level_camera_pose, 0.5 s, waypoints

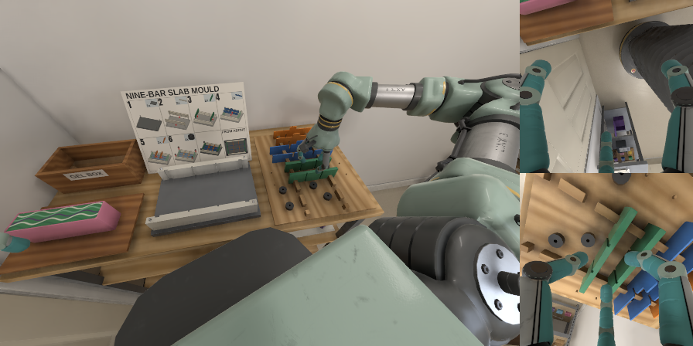R 187 434 409, -1 100 0, -18 0 98, 54, tips 0 -35 147, 30 17 147, -31 18 147. L -404 242 36, 0 100 0, 88 0 47, 142, tips 0 82 147, 71 -41 147, -71 -41 147. Base. Head -28 50. Camera 542, 0 77 64, 100 0 0
R547609352499600500482500598054t500500500i500500500m500500500 L399561259500600500588500547142t500500500i500500500m500500500 B500500500 E500500

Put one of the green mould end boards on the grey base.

R550614354500600500482500598055m500499500
